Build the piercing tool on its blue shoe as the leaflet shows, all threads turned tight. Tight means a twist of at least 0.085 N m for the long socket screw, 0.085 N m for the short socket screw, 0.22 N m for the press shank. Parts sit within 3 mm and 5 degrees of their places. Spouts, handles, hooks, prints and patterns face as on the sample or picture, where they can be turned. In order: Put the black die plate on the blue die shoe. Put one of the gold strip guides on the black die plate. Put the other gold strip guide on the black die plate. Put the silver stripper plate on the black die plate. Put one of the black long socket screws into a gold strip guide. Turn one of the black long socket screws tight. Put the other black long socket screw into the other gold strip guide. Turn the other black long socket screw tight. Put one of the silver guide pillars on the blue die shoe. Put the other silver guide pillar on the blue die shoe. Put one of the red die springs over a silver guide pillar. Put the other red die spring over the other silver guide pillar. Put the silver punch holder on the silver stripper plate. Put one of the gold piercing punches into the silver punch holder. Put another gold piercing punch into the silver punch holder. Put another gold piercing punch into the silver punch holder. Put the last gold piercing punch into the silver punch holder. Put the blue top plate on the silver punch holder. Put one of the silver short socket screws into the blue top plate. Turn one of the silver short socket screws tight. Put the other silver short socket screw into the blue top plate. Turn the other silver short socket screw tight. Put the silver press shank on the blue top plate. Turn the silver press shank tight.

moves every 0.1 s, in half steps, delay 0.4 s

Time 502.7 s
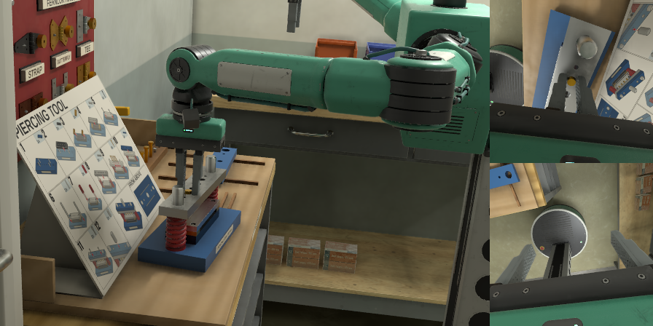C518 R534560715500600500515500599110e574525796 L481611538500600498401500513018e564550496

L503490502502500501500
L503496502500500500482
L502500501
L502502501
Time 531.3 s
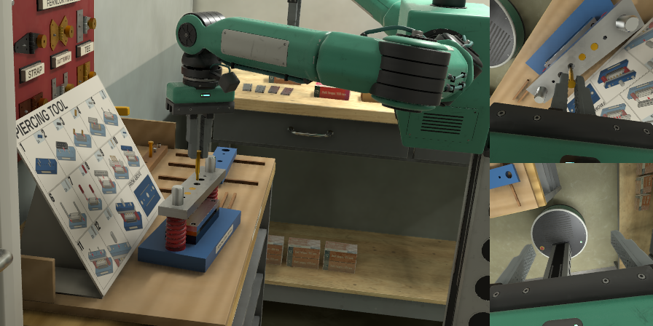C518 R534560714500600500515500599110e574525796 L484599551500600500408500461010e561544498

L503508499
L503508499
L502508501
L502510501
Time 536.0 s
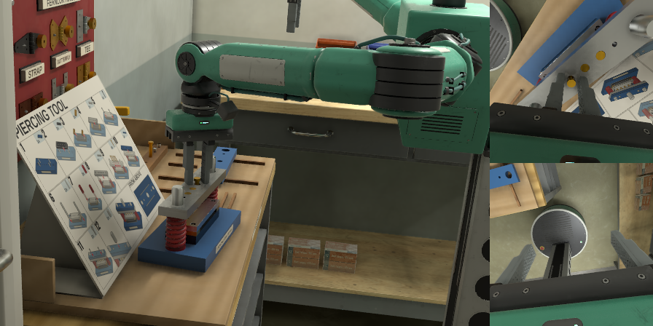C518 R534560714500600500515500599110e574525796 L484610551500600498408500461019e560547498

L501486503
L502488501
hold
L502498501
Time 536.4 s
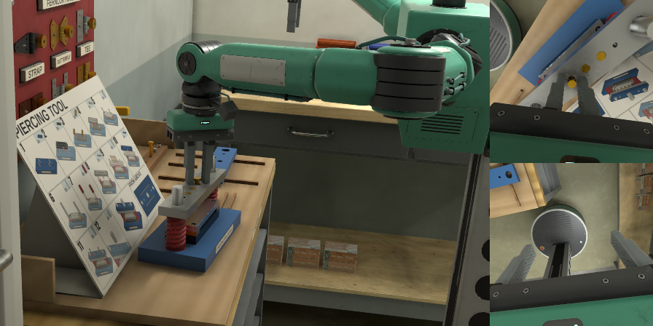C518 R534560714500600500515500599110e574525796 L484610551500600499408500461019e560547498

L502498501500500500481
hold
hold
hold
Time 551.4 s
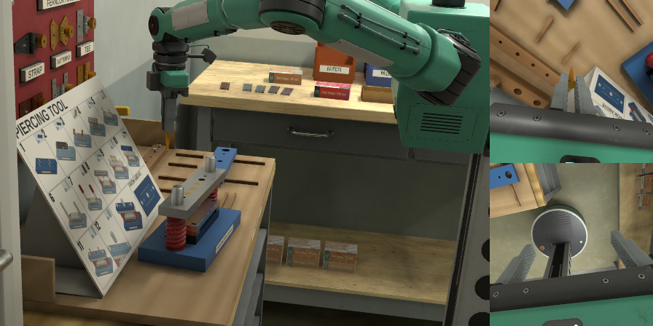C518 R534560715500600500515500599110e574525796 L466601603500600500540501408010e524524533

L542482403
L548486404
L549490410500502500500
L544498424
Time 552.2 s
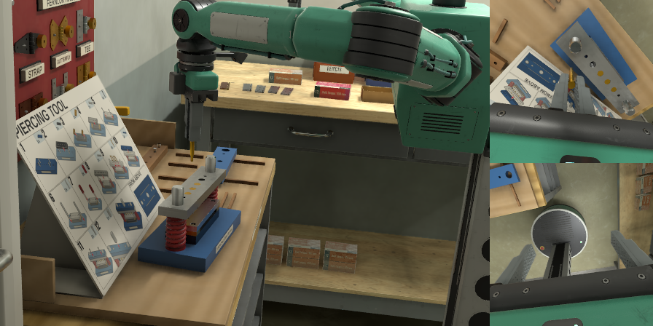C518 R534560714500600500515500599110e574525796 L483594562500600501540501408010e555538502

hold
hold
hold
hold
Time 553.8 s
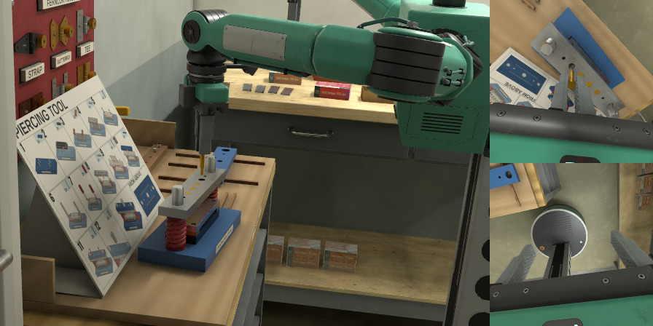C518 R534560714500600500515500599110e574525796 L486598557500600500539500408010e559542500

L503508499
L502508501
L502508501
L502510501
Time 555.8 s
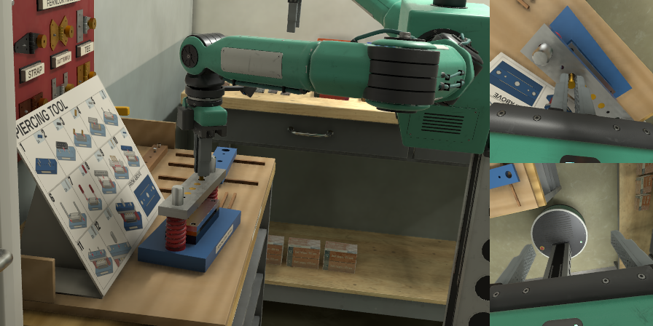C518 R534560715500600500515500599110e574525796 L486608557501600500539499408010e558546499

L502500501500500500510
L502500501500500500509
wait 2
L504496501
L503490502
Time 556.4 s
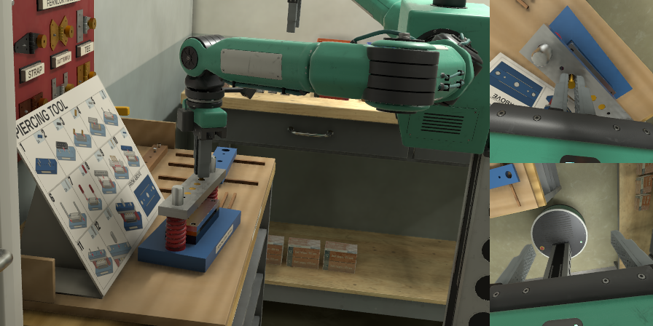C518 R534560714500600500515500599110e574525796 L486609557501600500539499408019e558546499

L502486501
L502488501
hold
hold
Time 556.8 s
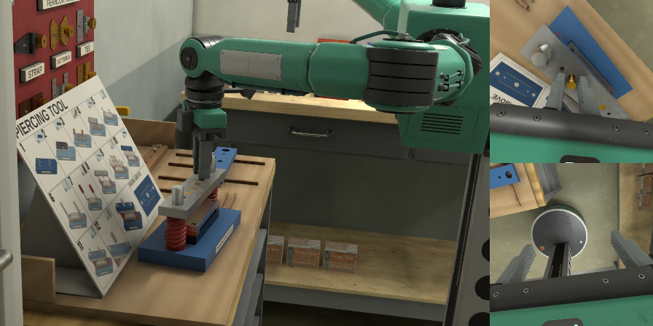C518 R534560714500600500515500599110e574525796 L486609557501600500539499408019e558546499

L503498499500500500481
hold
hold
hold
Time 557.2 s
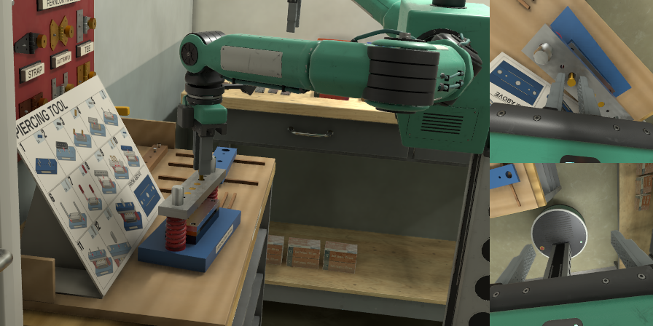C518 R534560714500600500515500599110e574525796 L486607557501600500539499408019e558545499

hold
L502502501
L502506501
L503510499
L503516499
L503520499
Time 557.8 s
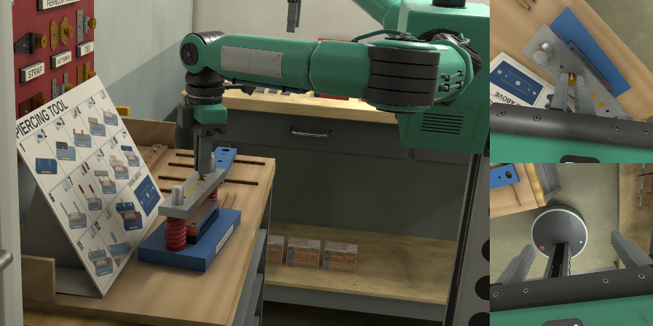C518 R534560714500600500515500599110e574525796 L486607557501600500539500408010e558545499

L503520499500500500500
L503520499
L502518501
hold
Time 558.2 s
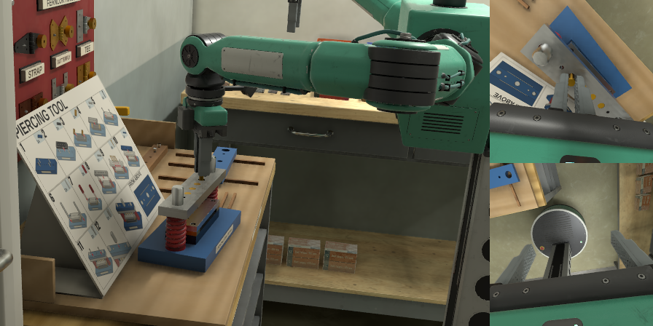C518 R534560715500600500515500599110e574525796 L486608557501600500539500408010e558546499

hold
hold
L503504499500500500510
L503500499500500500508
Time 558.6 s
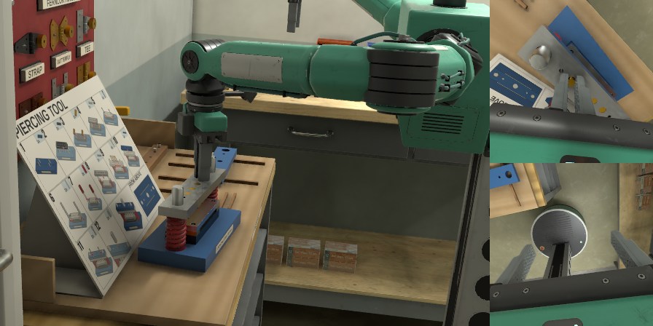C518 R534560715500600500515500599110e574525796 L486610557501600500539499408010e558546499

L502494501
L502490501
L502486501
L503486502
hold
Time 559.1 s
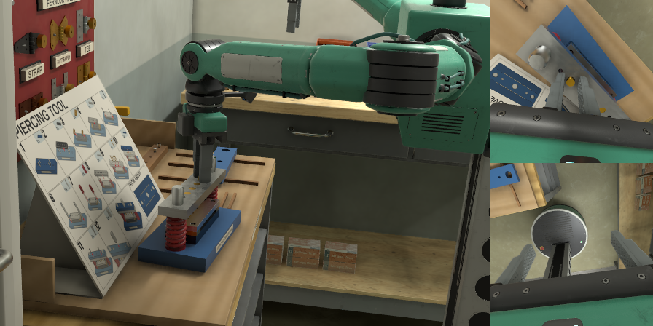C518 R534560714500600500515500599110e574525796 L486611557501600500539499408018e558546499

L502496501501500503482
hold
L502500501500500500500
L502504501
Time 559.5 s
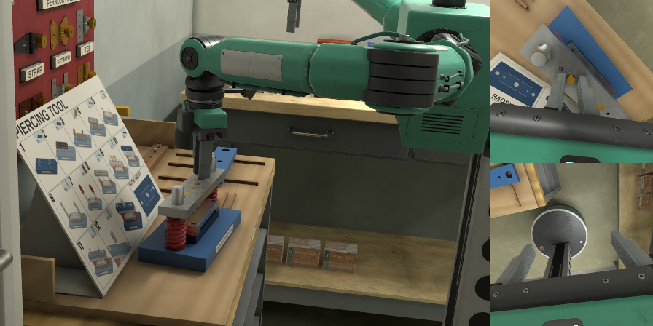C518 R534560714500600500515500599110e574525796 L486608557501600500539499408018e558546499

L502506501
L503508499
L504512501
L503516499
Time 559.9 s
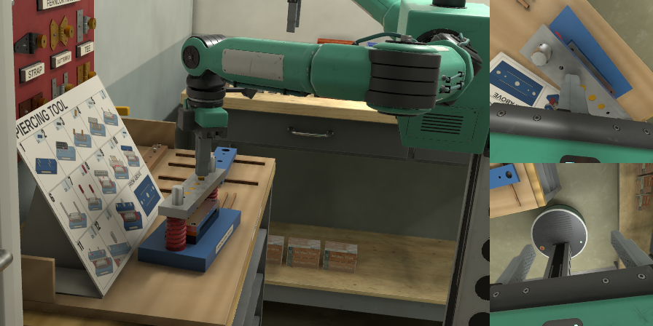C518 R534560714500600500515500599110e574525796 L486609557500600500539500408000e558546499

L503518499
L503514499
L503512499
hold
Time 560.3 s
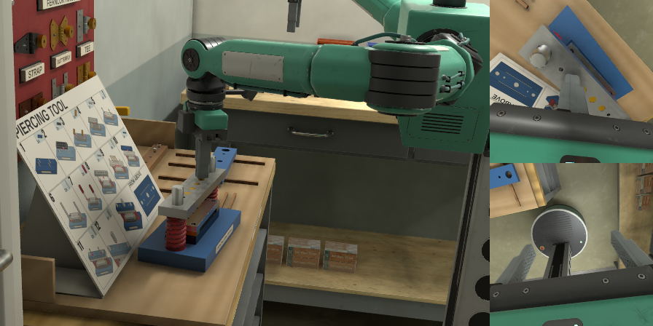C518 R534560715500600500515500599110e574525796 L486610557500600500539500408000e558547499

hold
L503500499
L502486501500502500500
L501468506500514500500
L503454514500528500500
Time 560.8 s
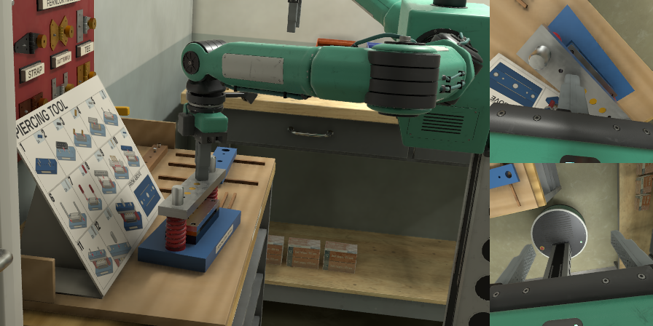C518 R534560715500600500515500599110e574525796 L486611557500600500539500408000e558547499

L500454524500534500500e482476512
L498458535500536500511
L499466545500536500500
L501474552500536500521
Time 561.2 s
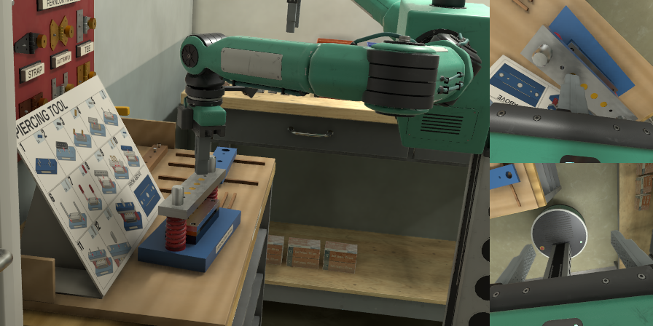C518 R534560714500600500515500599110e574525796 L486605558501600500528500404000e558546499

L502482557500536500500
L504492561500534500508
L507498565500534500500e460478531
L507504568500536500508e459478532
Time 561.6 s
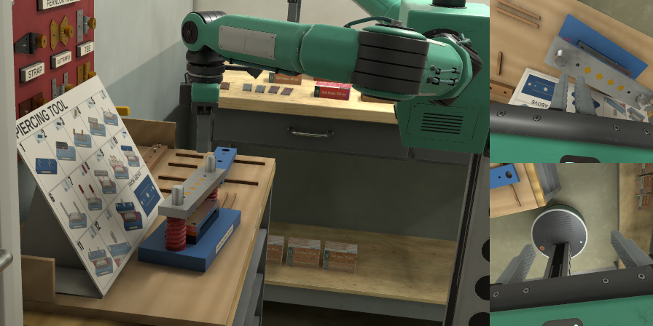C518 R534560714500600500515500599110e574525796 L485598568500600500501500400021e552541503

L509510569502536501500e456486536
L509514569502534501508e458486537
L510518570500534500500
L512520571500536500507
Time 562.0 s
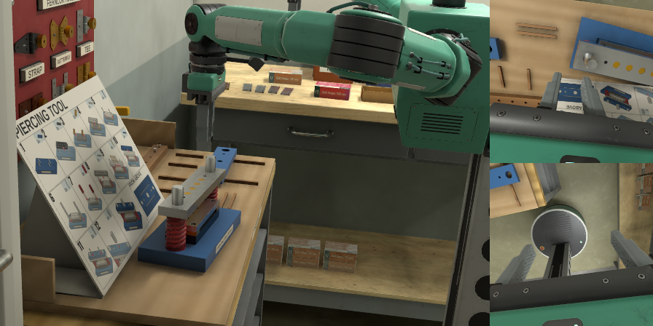C518 R534560714500600500515500599110e574525796 L486597582501600500474500403037e544536509

L510522570502536501500
L512526568502536501508
L512526568500534500500
L512526568500534500504e454498553
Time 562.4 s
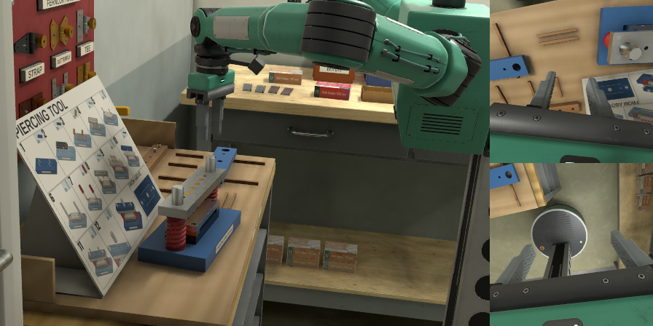C518 R534560715500600500515500599110e574525796 L488602597500600500449500414052e534534518

L512528568502536501500e457502553
L512528568502536501500e457506556
L510528567500534500500e458508558
L508528566501534498500e461510558
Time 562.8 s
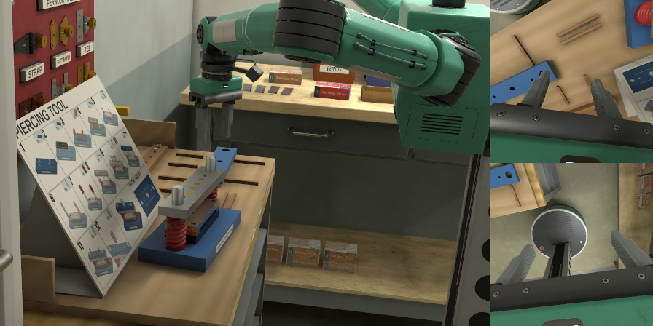C518 R534560715500600500515500599110e574525796 L490608613500600500428500431064e524534529

L509526564501536498500e465512556
L509524562502536501500e467514560
L507522558502534501500e471514557
L506522555500534500500
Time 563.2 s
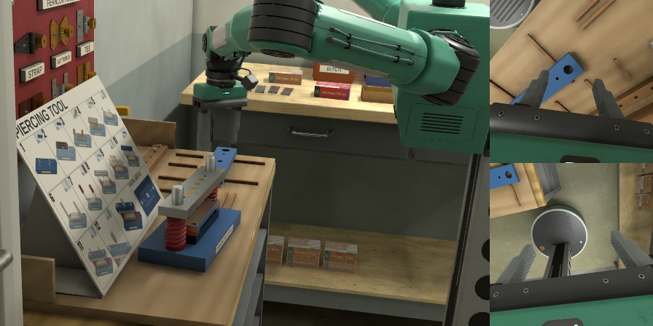C518 R534560715500600500515500599110e574525796 L491614628501600500412500453064e515535541

L505520554502534501500
L503518548502536501500
L500516539500534500500
L500516529500532500500
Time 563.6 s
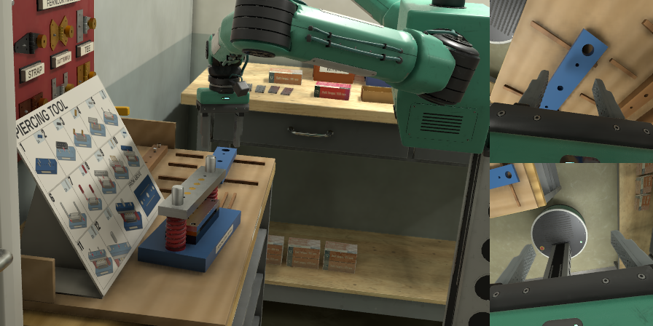C518 R534560715500600500515500599110e574525796 L493620641501600500402501479064e509537554

L500518517502524501500
L501518506502516501500
L503512499
hold
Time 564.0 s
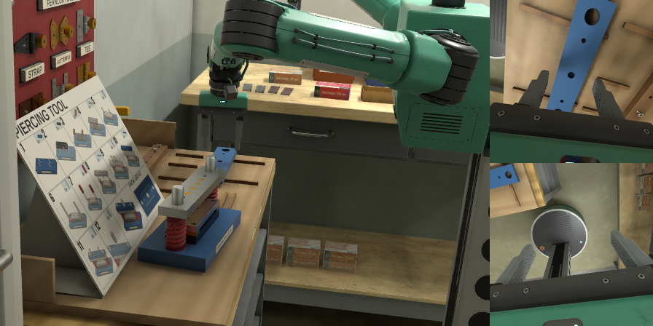C518 R534560715500600500515500599110e574525796 L493624651501600500400501505064e505541563

hold
hold
hold
hold
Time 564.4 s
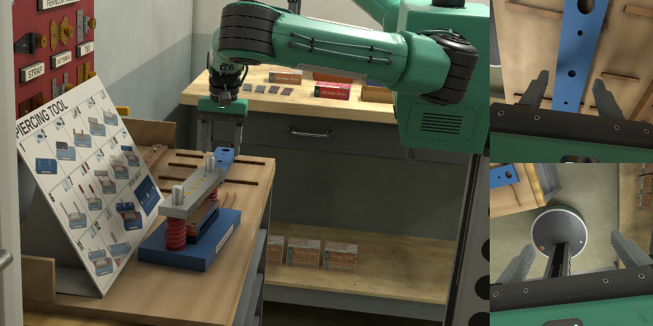C518 R534560715500600500515500599110e574525796 L493627652500600500401500512064e504543564

L501498496
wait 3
L501508498
L501518498
L501526498
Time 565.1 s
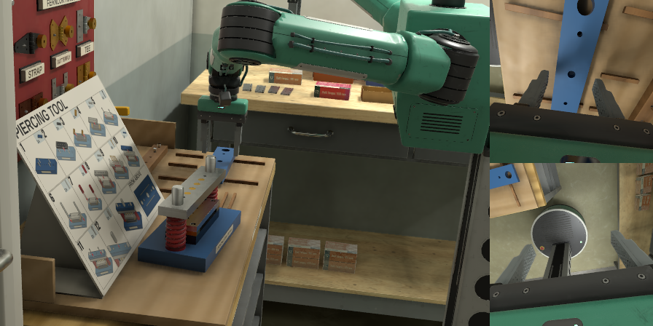C518 R534560715500600500515500599110e574525796 L492627651500600500401500512064e504543563

L501530498
L501526498
L501518498
Le498500506
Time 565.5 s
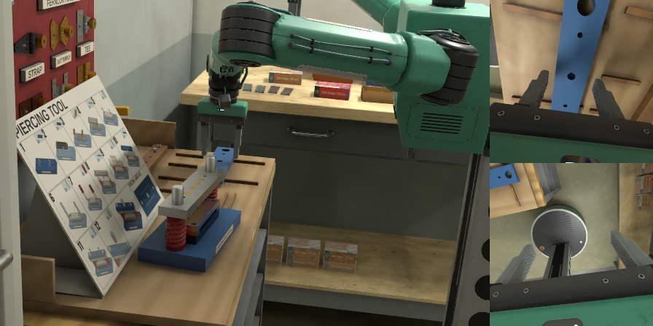C518 R534560715500600500515500599110e574525796 L492630651500600500401500512064e504545564

hold
L503498499
L504500498500500500460
L501498498500500500460
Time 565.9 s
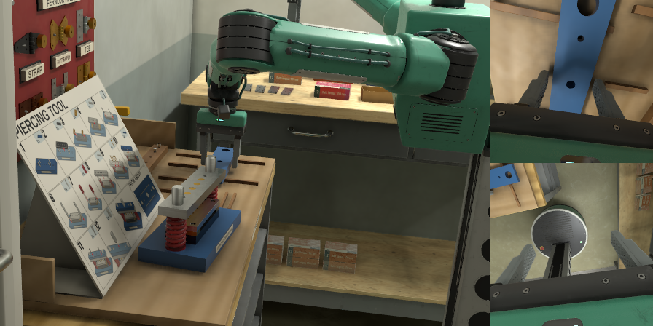C518 R534560715500600500515500599110e574525796 L492635651500600500401500512064e504547565

L501498498500500500460
L501498498500500500490
L501498498500500500490
L501498498500500500490
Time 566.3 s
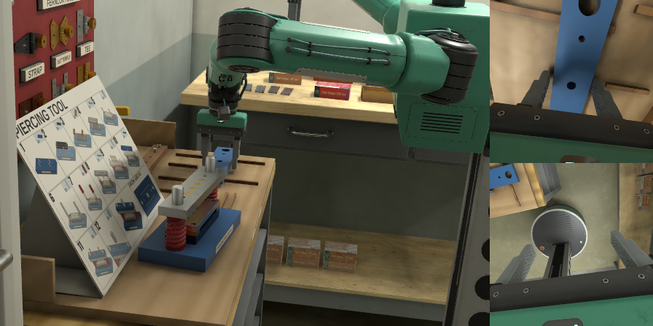C518 R534560715500600500515500599110e574525796 L492635651500600500401500512049e504546565

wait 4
L501492498
L501482496
L499468487500502500500
L498454474502504501500
L495436451502506501500
L490430430500508500500
L485432419500506500500
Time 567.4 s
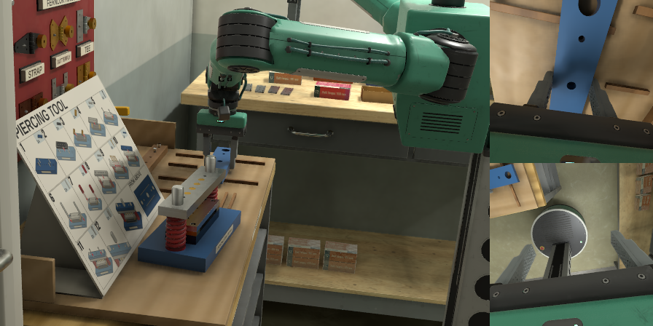C518 R534560715500600500515500599110e574525796 L492634650501600500401501512050e504545563

L484438414500506500500e539474428
L482438413500506500500e543480425
L482438416500506500500e544484431
L482438413499506502500e547486435
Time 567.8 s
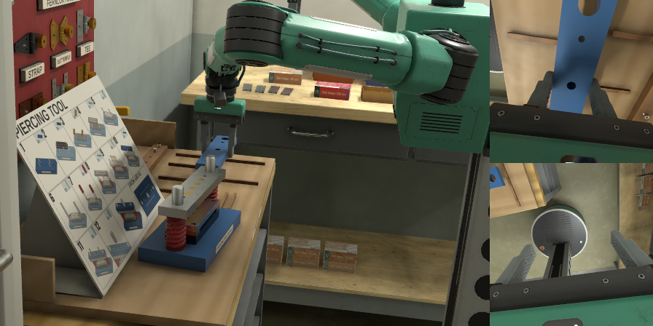C518 R534560715500600500515500599110e574525796 L490622639501600501402500518050e510540549

L483440411499506502500e548492436
L486446411500506500500e550498437
L488450407500504500500e552498441
L491458402500502500500e555502443
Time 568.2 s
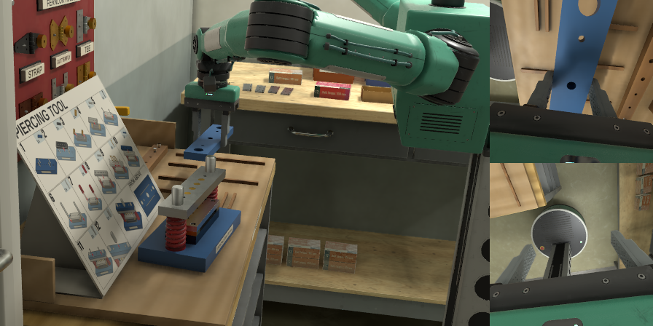C518 R534560715500600500515500599110e574525796 L486611620501600501403501523050e521536532

L494462402500502500500e557506444
L498468400e558512447
L501476399e557516452
L504482399
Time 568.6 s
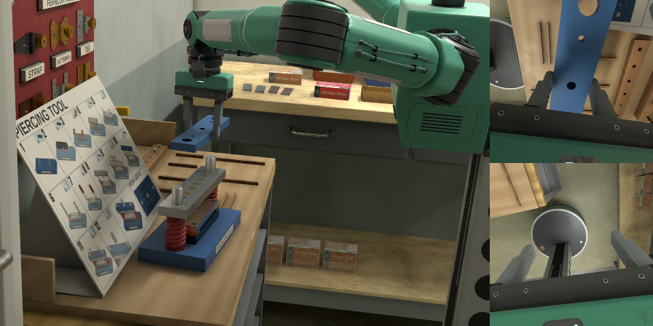C518 R534560714500600500515500599110e574525796 L483601599501600501404500527050e533536518

L505486400
L505488400499498502500
L507492401499496502500
L508498416
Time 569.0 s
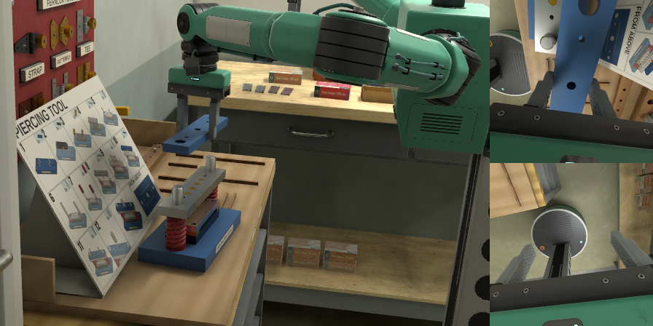C518 R534560714500600500515500599110e574525796 L482597577501600501404500528050e547541506

L505502436498496499500
L503506463
L503508485499498502500
L502502497
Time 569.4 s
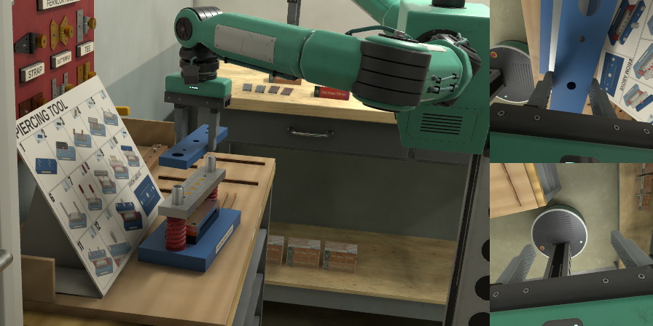C518 R534560714500600500515500599110e574525796 L483597555500600501404500526050e559547499

hold
hold
hold
hold
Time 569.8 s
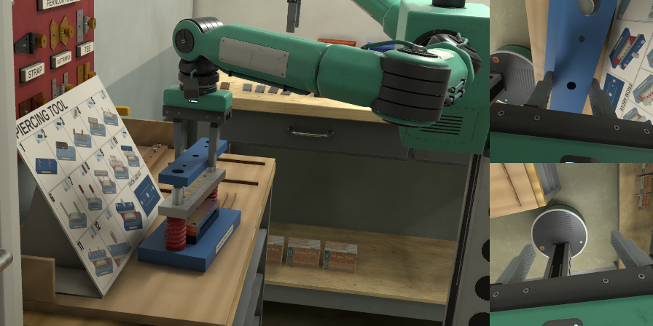C518 R534560714500600500515500599110e574525796 L483601547500600500403500524050e562549497

L504488505
L504488508500500500500
hold
hold
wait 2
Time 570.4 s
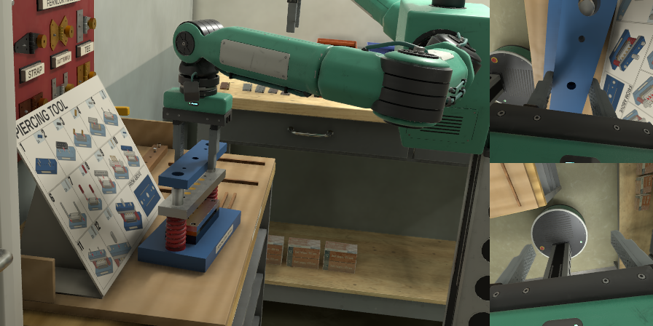C518 R534560714500600500515500599110e574525796 L483601547500600500403500524050e562549497

L503494502
L503498502
L503498502
L503498502e496494502
L505498503e496492502
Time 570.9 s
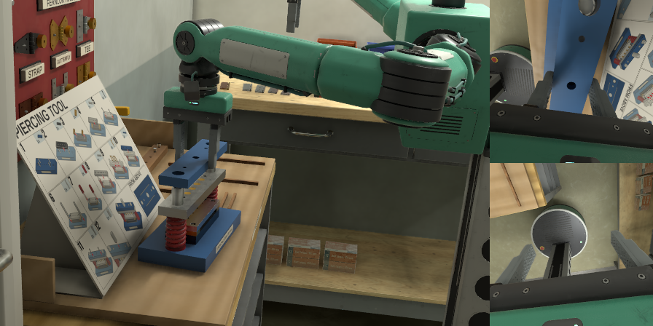C518 R534560714500600500515500599110e574525796 L483601548500600501403500524050e562549497

L505498503
L503498502
L503496502
hold
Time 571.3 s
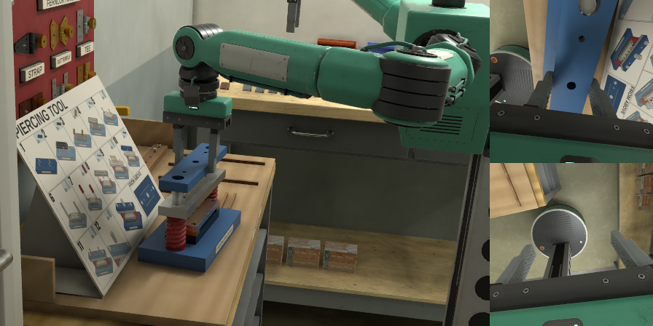C518 R534560714500600500515500599110e574525796 L484603548500600500403500524050e562549497

L503490502
hold
hold
L503496502
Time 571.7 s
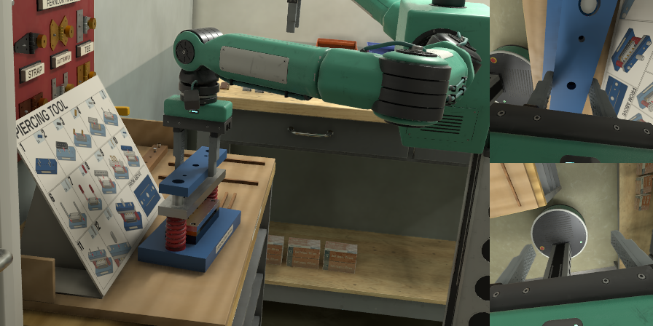C518 R534560714500600500515500599110e574525796 L484605548500600500403500524050e562549497

L503504502
L504510501
L503510502
L503506502
L503502502
L503500502
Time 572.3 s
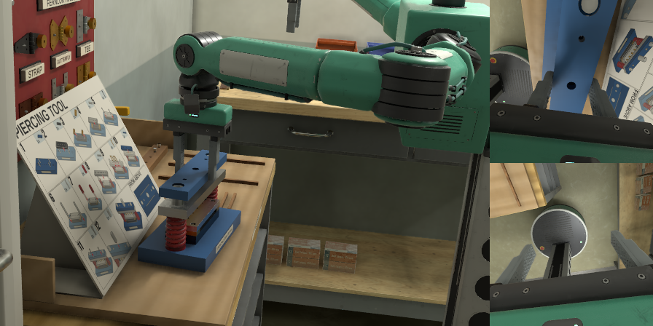C518 R534560714500600500515500599110e574525796 L484607548500600500403500525050e562550497

L503498502
hold
hold
L503500502500500500512
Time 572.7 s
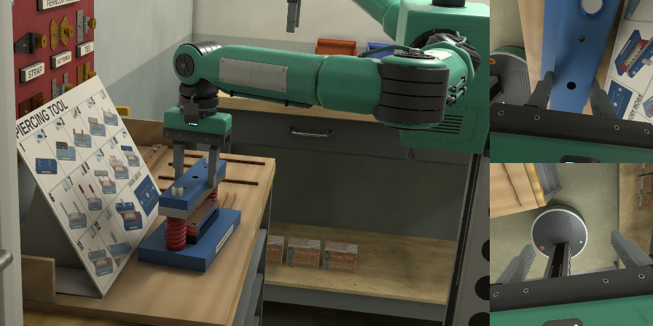C518 R534560714500600500515500599110e574525796 L484610548500600500403500525050e562550497

L503498502
hold
hold
hold
hold
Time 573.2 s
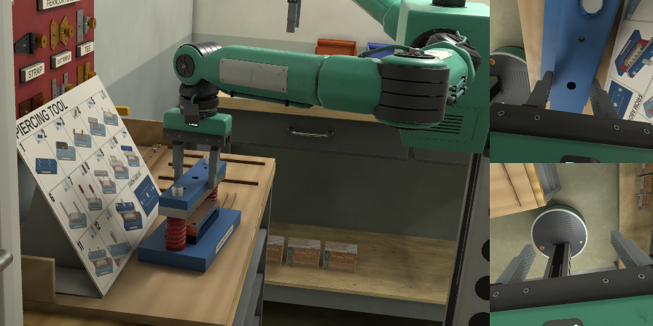C518 R534560714500600500515500599110e574525796 L484610548500600500403500525062e562550497

hold
hold
hold
L503498499
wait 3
L502492501
L502484501
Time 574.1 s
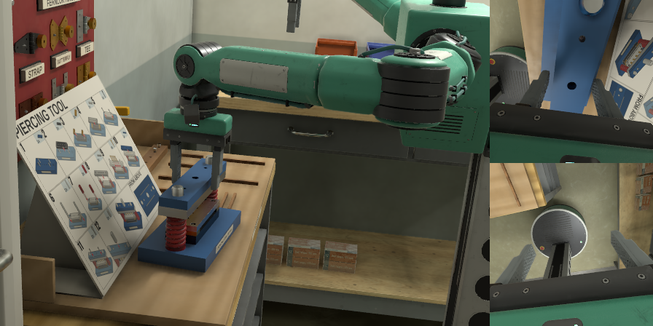C518 R534560714500600500515500599110e574525796 L484610548500600500403500525062e562550497

L503474502
L502466504500498500500
L495460521500492500500
L488458543500486500496
L483462568498482499500e449462528
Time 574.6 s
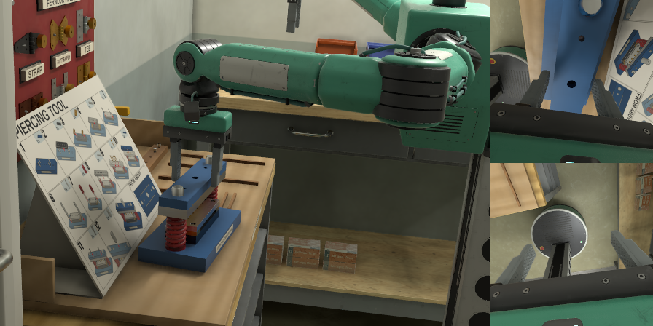C518 R534560714500600500515500599110e574525796 L484608548500600500403500525062e562550497

L478468586500480500494
L475476597500480500500
L479488599500480500495
L479494599499480502500
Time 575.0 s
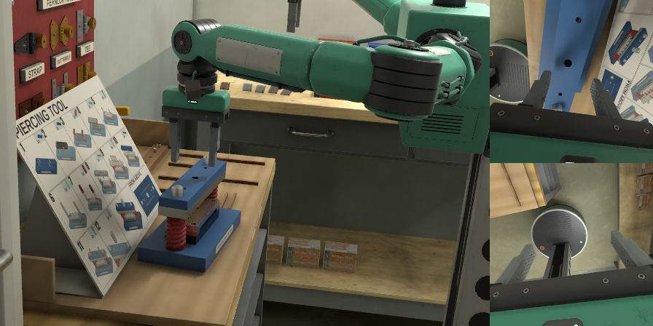C518 R534560714500600500515500599110e574525796 L481600556501600500401501515058e556545501

L479498599499478502495e430474561
L480504600502478501500e433472566
L480508600502478501495
L481512599500476500500
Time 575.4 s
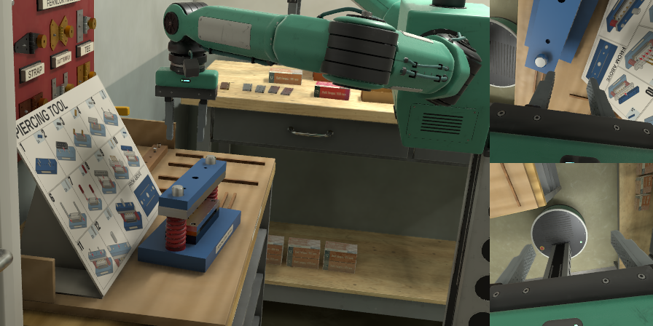C518 R534560714500600500515500599110e574525796 L475596578501600500400501499047e540539511

L481514599500474500495
L481518599502474501500
L483520597502476501496
L484522595502476501500e451498583
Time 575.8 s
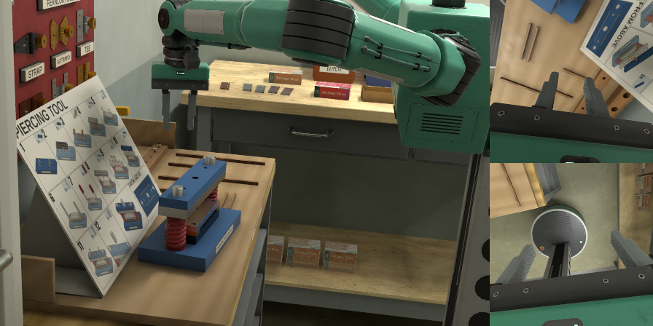C518 R534560715500600500515500599110e574525796 L470599600501600500402501482037e526534526

L483524597501474503496e454498589
L484526595499474502500e457506592
L484528595500474500500e461514592
L484530595502476501500e466518593
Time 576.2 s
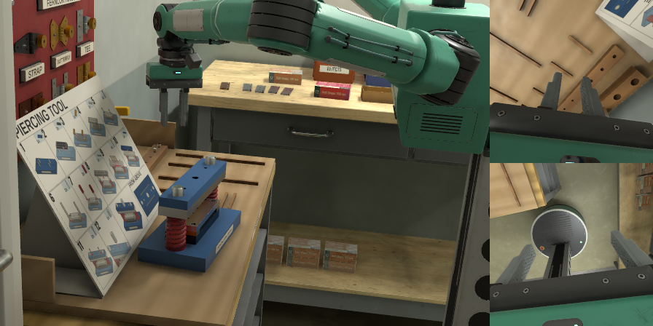C518 R534560715500600500515500599110e574525796 L466604622501600500407501463028e514533544

L483530592502476501500e470520593
L483530592502476501500
L483532592501478503500
L481534591499478502500
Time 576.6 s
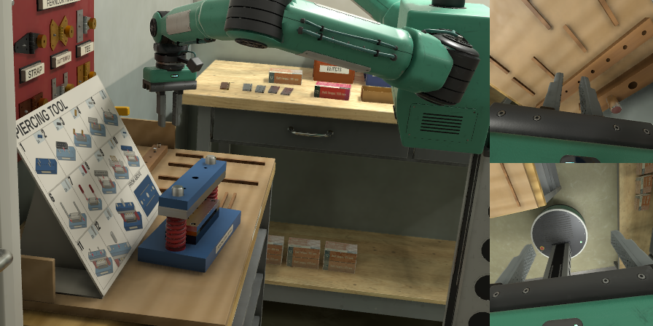C518 R534560715500600500515500599110e574525796 L462610644501600500416501445024e506535564

L481534589500478500500
L483532575502478501500
L486530556502480501500
L491526530502486501500
